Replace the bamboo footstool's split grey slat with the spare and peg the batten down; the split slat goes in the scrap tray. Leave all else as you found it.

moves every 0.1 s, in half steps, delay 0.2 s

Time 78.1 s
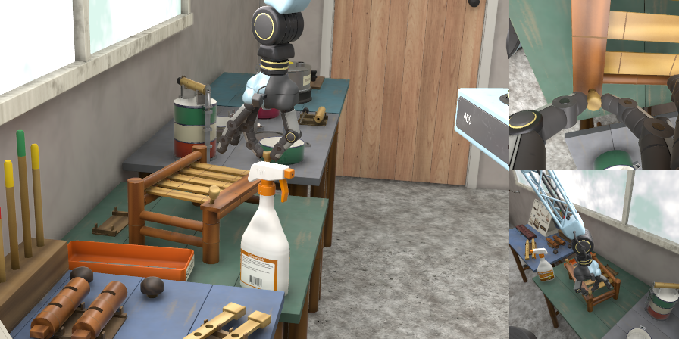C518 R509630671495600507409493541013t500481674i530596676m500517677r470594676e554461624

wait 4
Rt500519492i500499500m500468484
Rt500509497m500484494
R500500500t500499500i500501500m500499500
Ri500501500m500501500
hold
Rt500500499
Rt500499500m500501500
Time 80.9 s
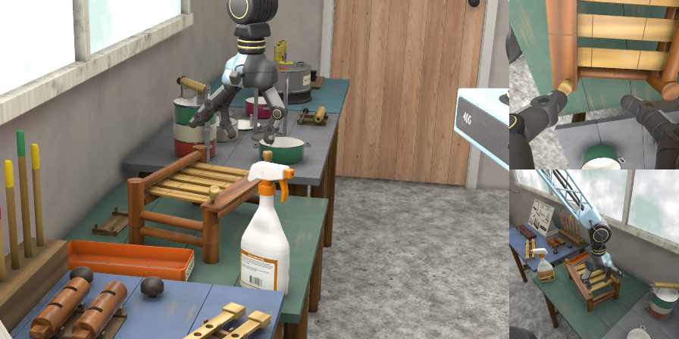C518 R498622676500600501409500541067t500454676i530624657m500544678r470624657e552463625

R500502500
hold
hold
R500506500
R500514500
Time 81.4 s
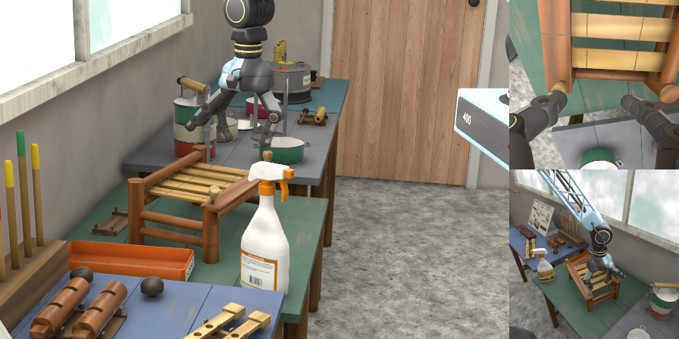C518 R498623676500600501409500541067t500454676i530624657m500544678r470624657e551464626

R500520500
R500520500
R500520500
R500528500
R500532500500500503500
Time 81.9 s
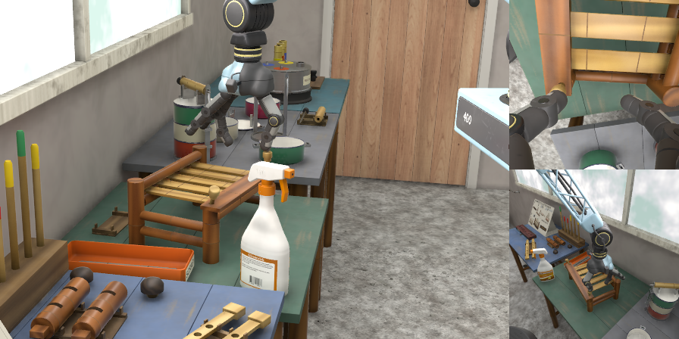C518 R498625676501600500409501541067t500454675i530624657m500544678r470624657e549466627

R500532500t500499501
R500520500
R501506498t500500501
R501488498
R501472498
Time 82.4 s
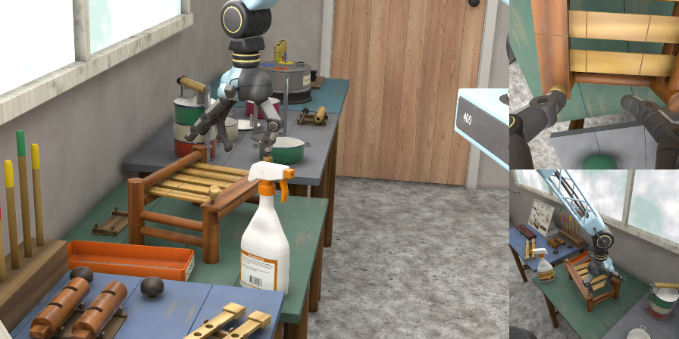C518 R498628676502600499409502541068t500453675i530624657m500544678r470624657e548468628

R500472500
hold
hold
hold
hold
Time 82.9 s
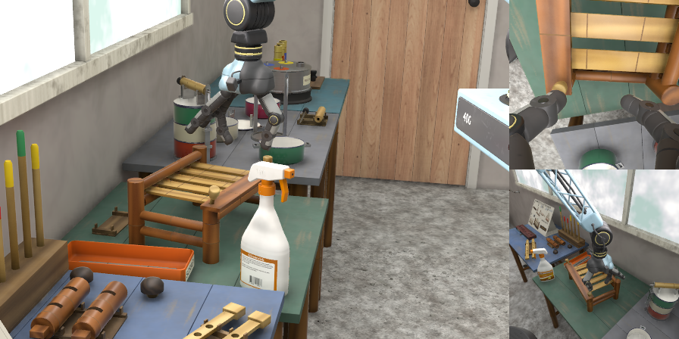C518 R498625676500600500409500541068t500453676i530624657m500544678r470624657e551465626

R498478489t500504500m500497500
R492460473t500507500m500493500
R483468437t500510500m500490500
R475496407500498500500t500512500m500489500
R471512389t500503499m500496499
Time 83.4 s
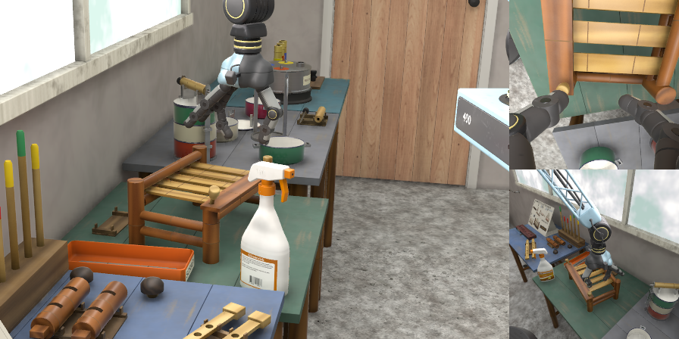C518 R497619671499600501409499541056t500459676i530624657m500538678r470624657e552461621

R471506384t500511497i500496503m500485496r500496503
R473500383500502500500t500503500i500501499m500498500r500501499
R473498383t500502500i500501499m500499500r500501499
R474498384t500509498i500498502m500488497r500498502
R473496386t500500501i500501499m500501501r500501499
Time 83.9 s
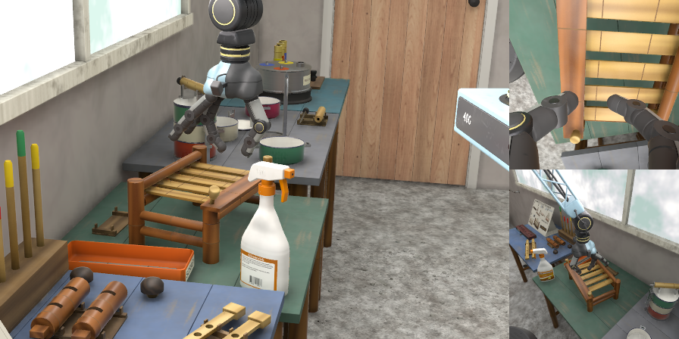C518 R489621642499600501409499541038t500468675i530624658m500528677r470623658e547458606

R470496386t500503500i500501500m500497500r500501500
R471498389t500497501i500502498m500507502r500502498
R476500405i500501499m500504501r500501499
R481500426i500501499
R490500459498500499500i500504496
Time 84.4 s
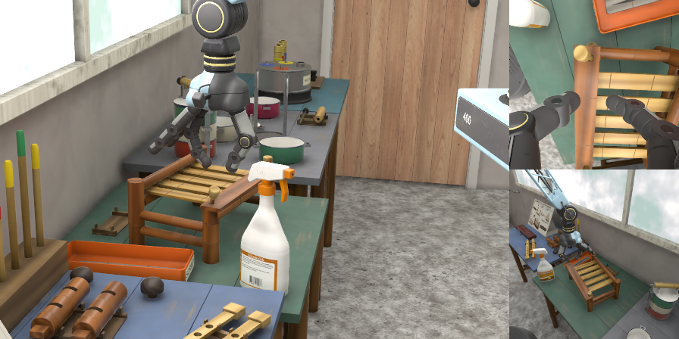C518 R483620614499600501409499541034t500470675i530622659m500527677r470624657e545456590

R494500484i500504496
Ri500503497
Ri500504497
hold
R503502495507500500500i500502498m500499500
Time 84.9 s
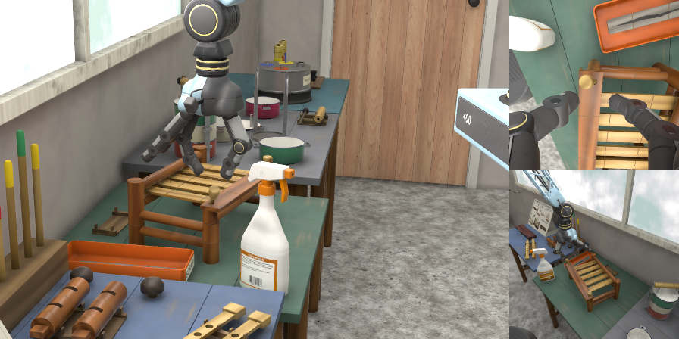C518 R481620609500600500409500541036t500469675i530623659m500528678r470624657e544456587

R505508486517500500500t500504499i500497502m500493498r500498502e491500450
R506512475526498498500t500501500i500499501m500499500r500501500e485504424
R506512475530498499500t500505499i500497503m500493498r500497503e484508408
R506512477531498498500t500499501i500502499m500503502r500501499e484514398
R505514479530500499500t500499501m500503501e484520398
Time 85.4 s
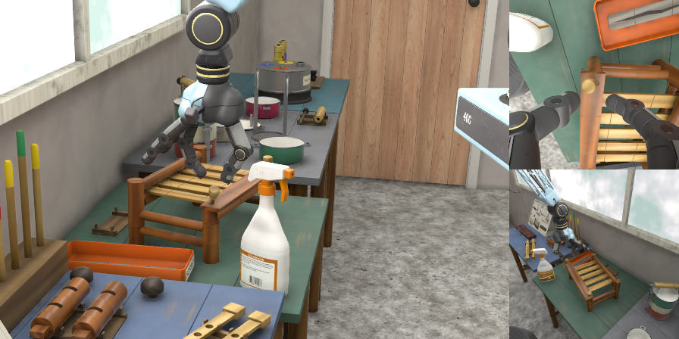C518 R482622606500599514409494541030t500471675i530624658m500525677r470624658e542457575

R504518481530500499500e482526401
R501524491523500499500
R499528502
R497524510i500502498
hold
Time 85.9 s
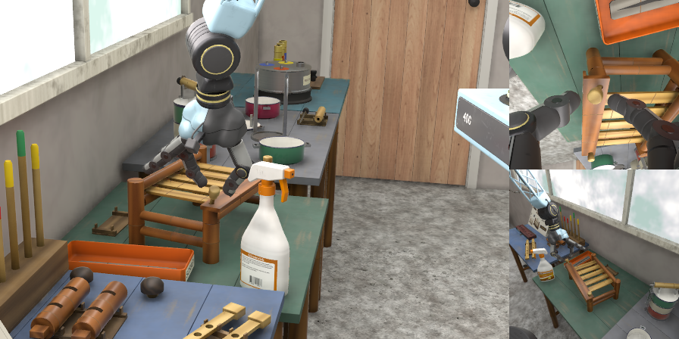C518 R483627603501594533409487539034t500470676i530623658m500527678r470622659e537463556

R500502500
hold
hold
R493498503
R488498504t500502500i500502498m500499500
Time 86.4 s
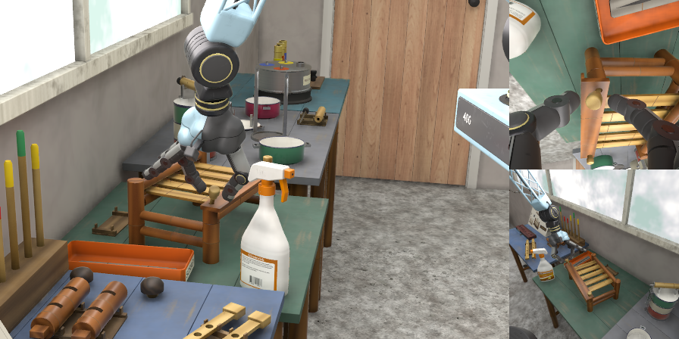C518 R483628604501594533409487539034t500470676i530623659m500528678r470622659e536464556

R489498502t500505500m500495500
Rt500509500m500492500
R498498499t500511500m500489500
Rt500501500m500499500
Rt500507498i500501499m500490497r500501499
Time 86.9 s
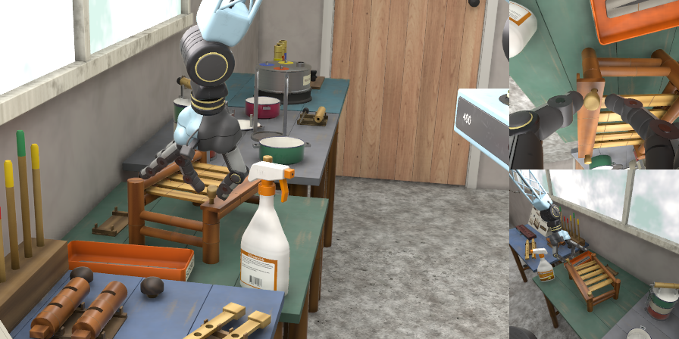C518 R481628604501594533409487539020t500478676i530622659m500520678r470622659e535464556

Rt500514494i500498502m500478490r500498502
Rt500522490i500494505m500468484r500494505
Ri500492506m500469484r500492506
Rt500521491i500492506m500469485r500492506
Ri500494504r500494504
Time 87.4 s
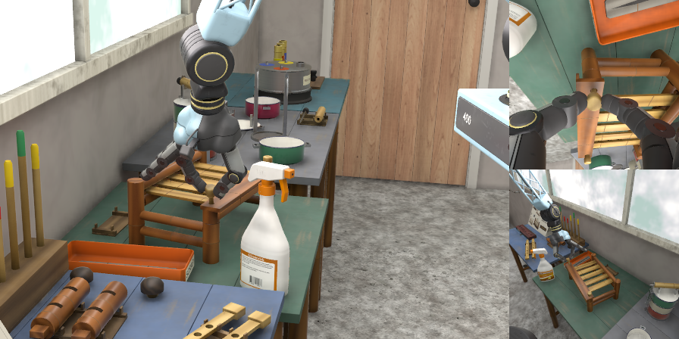C518 R481628604501594533409487539014t500481675i530615665m500518677r470615665e535464556

Ri500498501r500498501
hold
hold
R501498506489498502500
R502496511478498504500e512478580
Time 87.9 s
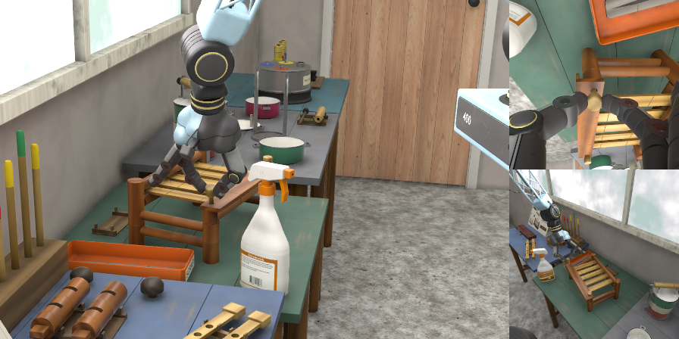C518 R481628604501594533409487539014t500481675i530604673m500518677r470604673e535464556

R503492520470500504500e517474600
R501492516469500505500i500504497r500504497e519478604
R500494514469500505500e522484608
R502494518470500504500e521490605
R501496513479500502500e517494576
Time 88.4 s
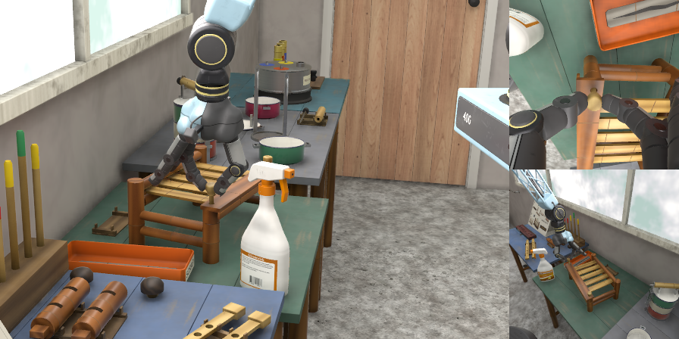C518 R481627607498599513409493540014t500481675i530602674m500518677r470602674e539459578

R499498504489500502500e508498540
hold
hold
hold
R502500501
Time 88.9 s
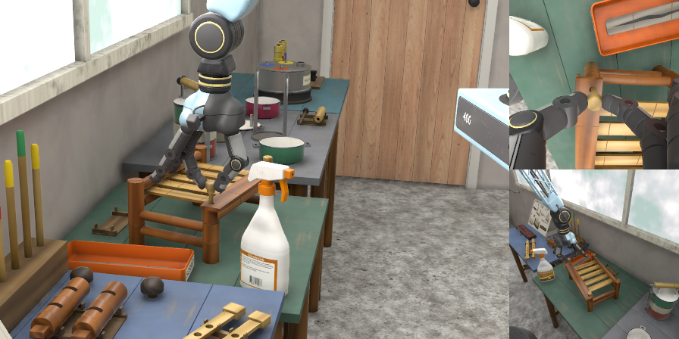C518 R481627608497600504409495540014t500481675i530601674m500518677r470601674e541459587

R502502501499502502500
R500506503498502503500
R500510503
R500512500
R500512500
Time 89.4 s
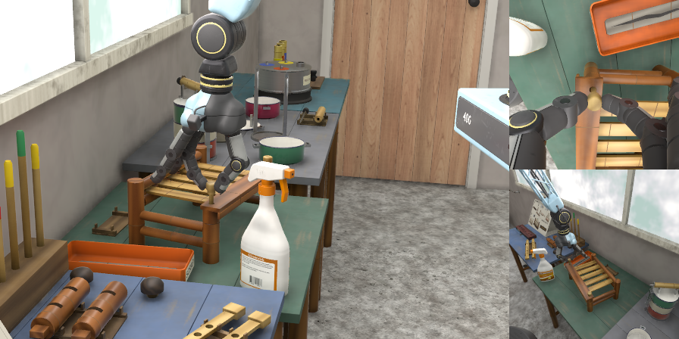C518 R481628609495600503409495541014t500481675i530601674m500518677r470601674e541459589

R500514500
R499516502
R500514500
R500516500
R499518502
